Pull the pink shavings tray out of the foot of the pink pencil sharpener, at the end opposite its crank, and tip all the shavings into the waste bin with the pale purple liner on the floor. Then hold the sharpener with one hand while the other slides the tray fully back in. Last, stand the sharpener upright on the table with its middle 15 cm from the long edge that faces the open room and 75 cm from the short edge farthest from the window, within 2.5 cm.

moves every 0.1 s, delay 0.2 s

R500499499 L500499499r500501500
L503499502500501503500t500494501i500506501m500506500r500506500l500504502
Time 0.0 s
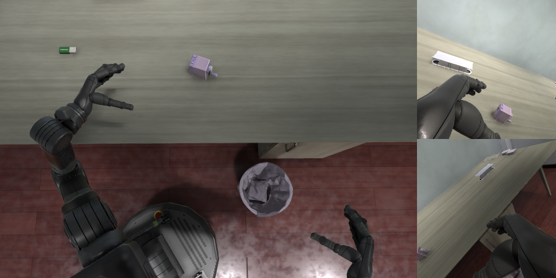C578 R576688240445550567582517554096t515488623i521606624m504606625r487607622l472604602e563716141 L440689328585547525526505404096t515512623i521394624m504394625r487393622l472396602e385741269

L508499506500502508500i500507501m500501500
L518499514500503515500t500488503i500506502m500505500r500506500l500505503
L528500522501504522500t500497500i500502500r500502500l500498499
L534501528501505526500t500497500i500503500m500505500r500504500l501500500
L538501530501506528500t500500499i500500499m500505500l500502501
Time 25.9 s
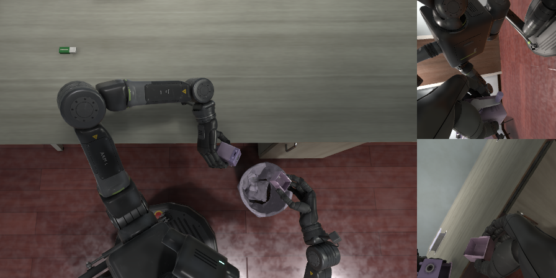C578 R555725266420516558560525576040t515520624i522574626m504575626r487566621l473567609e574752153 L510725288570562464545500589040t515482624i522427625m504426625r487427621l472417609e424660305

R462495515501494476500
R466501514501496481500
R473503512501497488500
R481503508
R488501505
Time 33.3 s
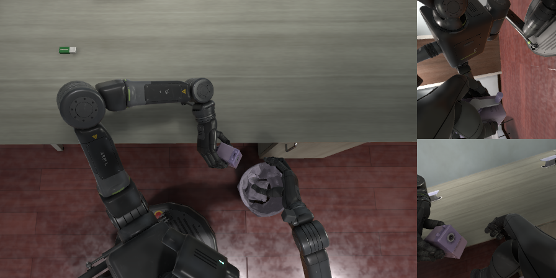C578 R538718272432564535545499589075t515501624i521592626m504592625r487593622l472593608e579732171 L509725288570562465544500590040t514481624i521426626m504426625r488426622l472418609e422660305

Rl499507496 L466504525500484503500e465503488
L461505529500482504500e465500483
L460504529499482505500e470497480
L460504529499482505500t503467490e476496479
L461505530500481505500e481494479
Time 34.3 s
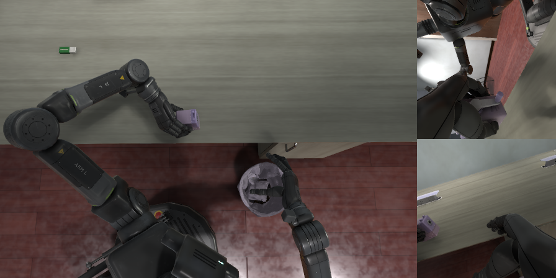C578 R538718272431564535545499589096t515488623i521606624m504606625r487606622l472602604e579732171 L473731318570571506488505599040t515482624i521427626m504426625r488426622l472418610e395660288

L468511525500481505500
L473515521500481505500
L478517517500483504500
L481519514500486503500
L485519511500490502500
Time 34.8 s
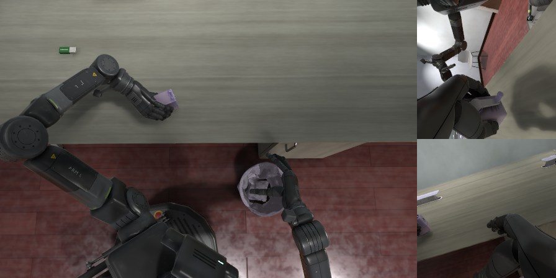C578 R538718272432564535545499589096t515488623i521606624m504606625r487606622l472602604e579732171 L456737332559576526456503590040t515482624i521427626m504426625r488426622l472418610e391660284

L491515506
L496511502
L499507499
L500504499500500501500
hold
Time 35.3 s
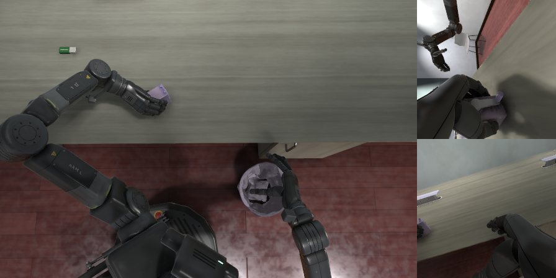C578 R538718272432564535545499589096t515488623i521606624m504606625r487606622l472602604e579732171 L451745336554577533446503584040t514481624i521427626m504426625r488426622l472418610e390663285

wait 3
L500503499
R499498499 Lt505468490r500506499
hold
Lt505471492i499516496m501509497r500505499
Lt502486498i500507499m500504499r500502500
Lt500501500i501500500m500500501r501500500
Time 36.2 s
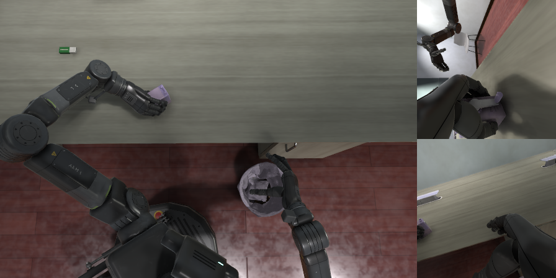C578 R538718272432564535545499589096t515488623i521606624m504606625r487606622l472602604e579732171 L451746336554578533445502584041t513482624i521426625m504426625r487426622l472418610e390663286

Lt500501500i501499500m500499500r500499500l500499500
Lt500501500i500499500m500499500r500498500l500498500
Lt500502500i500498500m500498500r500498500l500497500
L500500499t501503500i500496500m500496500r500496500l500495500
Lt501506500i500493500m500493500r500494500l500494499
Lt502504501i500495500m500496500l500497500
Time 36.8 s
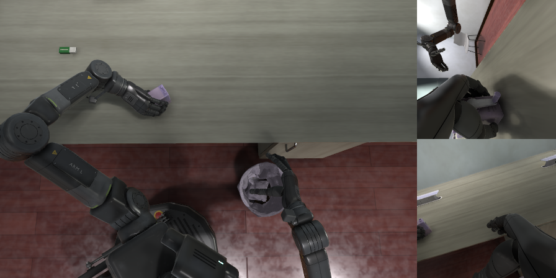C578 R538718273432564535545499589096t515488623i521606624m504606625r487606622l472602604e579732171 L451747337553578533445502584047t513485624i521423626m504423626r487422622l472414610e390663286

Li500498500r500498500
Lt501500500m500499500r500499500l500502500
L498495498t500505500i500494500m500494500r500494500l500497499
L496491496t500508500i500491500m500491500r500491500l500493498
L492483494l501496499
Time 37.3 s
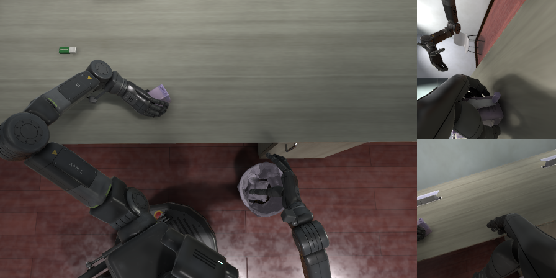C578 R538717272432564535545499589096t515488623i521606624m504606625r487606622l472602604e579732171 L450746336553578533446502584058t515490624i521417626m504417626r487416622l472411609e390663286

L489476492t500502500i500499500m500499500r500499500l501502501
L487470491t500505500i500496500m500496500r500496500l500498499
L486467491t500502500i500498500m500498500r500498500l500498499
L486464491t500507500i500493500m500492500r500492500l499494497e490496476
L486461491t501509500i500493500m501491500r500491500l499493497e482505475
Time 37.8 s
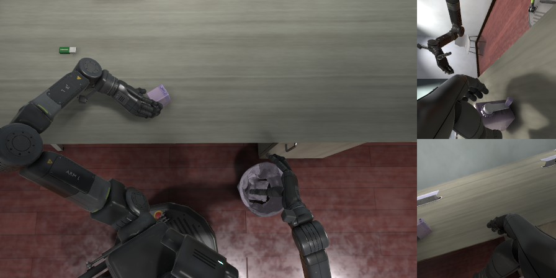C578 R538717272432564535545499589096t515488623i521606624m504606625r487606622l472602604e579732171 L445734333553578533445502584076t514499625i521408626m503408626r487408622l473406607e389657276

L486458491i500493500l500495498e479510475
L486455491i500496500e480513478
L489461493l500499499e484512485
L493472495e489510492
L496484497e493506497
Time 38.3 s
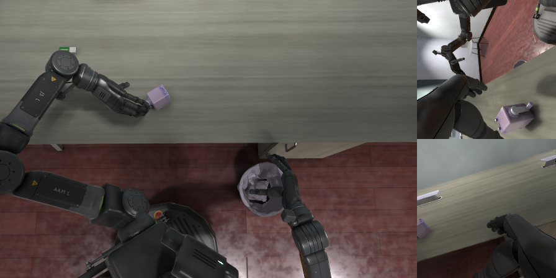C578 R538717272432564535545499589096t515488623i521606624m504606625r487606622l472602604e579732171 L438713329553578533445502584094t515508624i521399626m504399626r487399622l472400605e380661264

hold
hold
hold
hold
hold
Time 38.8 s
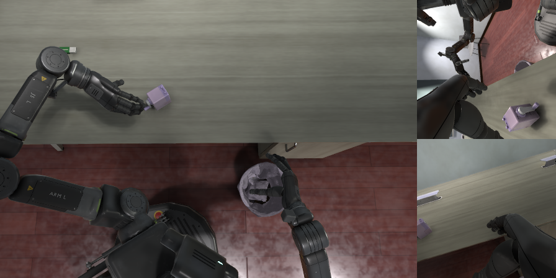C578 R538718272432564535545499589096t515488623i521606624m504606625r487606622l472602604e579732171 L437710328553578533445502584093t515507624i521399626m504399626r487399622l473402606e378663263

hold
hold
hold
hold
hold
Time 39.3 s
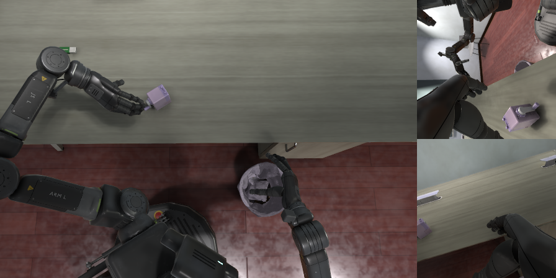C578 R538717272432564535545499589096t515488623i521606624m504606625r487606622l472602604e579732171 L437710328553578533445502584093t515508624i521399626m504399626r487399622l473402606e378663263

done
